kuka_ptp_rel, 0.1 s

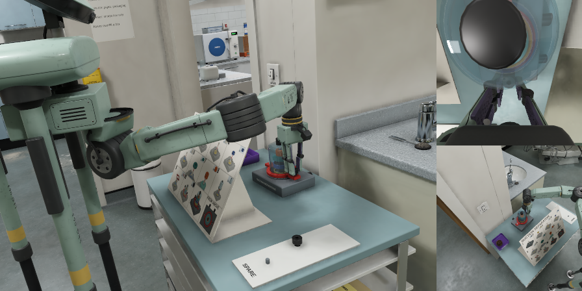R joints 35 104 -94 94 -76 85 134, 754 111 85, 0 0 -100, 97 23 0, 24. Torso joints 608. Base. Camera 370 -918 547, 13 94 -32, 98 -18 -12

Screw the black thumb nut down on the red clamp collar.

PTP_REL {A1 0.05, A2 -0.56, A3 0.52, A4 -0.02, A5 -0.52, A6 0.56, A7 -8.00}
GRIP(38.6)
